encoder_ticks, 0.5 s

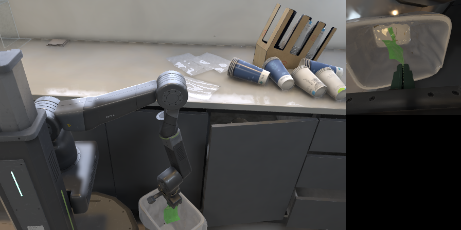R joints 91 83 82 53 20 -86, 77 -421 369, 28 -4 -96, 80 56 21, 1. Torso joints 276. Camera -759 -367 1422, 82 -6 -57, -7 -100 1
3081,2993,2986,2657,2278,1074,1,276

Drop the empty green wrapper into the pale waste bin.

3082,3001,2980,2664,2276,1064,0,276
